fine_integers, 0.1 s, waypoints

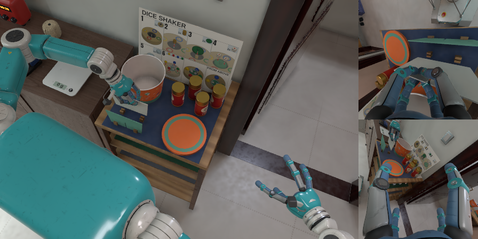R 336 -486 326, 57 76 -33, 78 -62 -7, 126, tips 0 -73 123, 72 0 123, 0 72 123, -72 0 123. L 404 74 144, 7 -49 -87, -78 52 -35, 2, tips 0 8 122, 8 0 123, 0 -8 123, -8 0 122. Camera -47 -351 1150, 41 21 -88, 51 -86 3
33577,-48581,32552,-19936,-9011,-13586,12610,0,-7257,12321,7236,0,12329,0,7236,12329,-7238,0,12328,40446,7440,14386,12826,-25954,7200,246,0,823,12223,795,0,12252,0,-763,12253,-759,0,12239

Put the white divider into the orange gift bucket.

33641,-48500,32584,-19963,-8979,-13604,12610,0,-7253,12323,7235,0,12329,0,7235,12329,-7235,0,12329,41302,7947,19386,12817,-25950,7182,0,0,-16,11738,-533,0,11453,0,565,11454,575,0,11445
